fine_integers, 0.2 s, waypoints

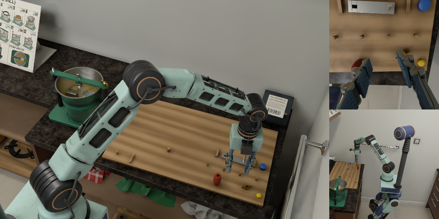R 433 -420 917, -1 0 -100, 29 -96 -1, 49. Base. Camera -432 -477 2013, 66 25 -71, 38 -92 2
43305,-41962,91708,-31038,-4614,203,4857,0,0,0

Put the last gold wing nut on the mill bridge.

42799,-44908,90260,-30699,-6933,114,4857,1,-9,-5
